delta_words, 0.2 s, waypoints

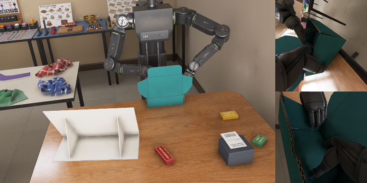R 79 903 1563, 2 100 -3, 61 -3 -79, 81, tips 13 -10 103, 17 89 104, 3 89 105, -11 90 102, -23 87 86. L 216 887 1560, 7 86 -50, 99 -1 13, 18, tips 13 -34 104, 17 -65 105, 3 -64 105, -10 -62 102, -23 -63 92. Base. Camera 1666, -4 47 88, 100 8 0

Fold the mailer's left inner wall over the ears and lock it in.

R left 2 down 11 away 1 tipaway 2 tipleft 1 close 9t500504500i500500500m499494502r500500500l500501499 L left 1 down 1 near 1 tipaway 0 close 18t506467478i499521495m500510497r500506499l500503500 B500500500
